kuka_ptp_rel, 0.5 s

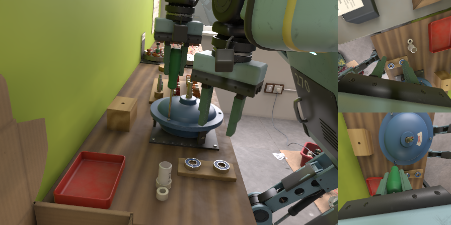R joints 156 -2 -118 79 -47 74 146, 492 51 216, 0 0 -100, -99 -16 0, 27. L joints 150 61 -109 127 -74 88 123, 401 268 183, 1 0 -100, 87 -50 1, 45. Torso joints 374. Base. Camera 484 689 387, 1 -91 -42, -99 -5 9

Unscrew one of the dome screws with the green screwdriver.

R: PTP_REL {A1 -3.29, A2 1.03, A3 3.19, A4 0.04, A5 -4.49, A6 1.57, A7 -18.62}
R: GRIP(0.0)
L: PTP_REL {A1 -0.04, A2 -0.05, A3 -0.01, A4 -0.09, A5 -0.01, A6 -0.01, A7 -0.05}
